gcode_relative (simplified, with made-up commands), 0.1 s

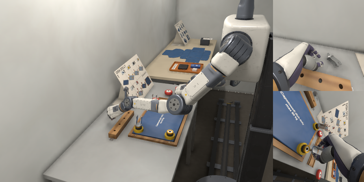R 343 -136 113, 0 -50 -86, 100 -1 0, 14, tips 15 26 124, 15 67 125, 7 45 63, -10 42 56, -22 42 51. L 727 98 61, 30 -52 -80, -86 -50 0, 7, tips 15 -31 125, 16 -62 125, 6 -44 74, -10 -40 66, -21 -39 59. Base. Camera 88 1218 847, 35 -83 -44, -93 -37 -4

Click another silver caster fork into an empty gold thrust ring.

T1 G91 G1 X0.2 Y1.6 Z-0.1 A-0.2 B0.3 C0.6 S0.0
T2 G91 G1 X0.0 Y0.0 Z0.0 A0.0 B0.0 C0.0 S7.2
